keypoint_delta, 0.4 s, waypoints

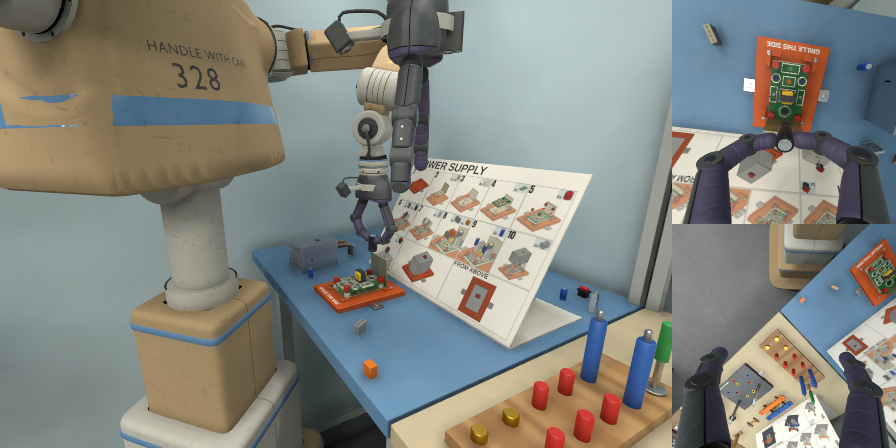R 76 42 361, 0 100 0, 33 0 94, 126, tips 0 -74 146, 0 74 147. L 71 243 712, 0 100 1, -60 -1 80, 14, tips 0 17 129, 0 -14 130. Base. Camera 350, -1 27 96, 100 3 0

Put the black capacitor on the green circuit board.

R500500500500500501500500501 L496548500510499487492499508t500495498i500508496 B500500500
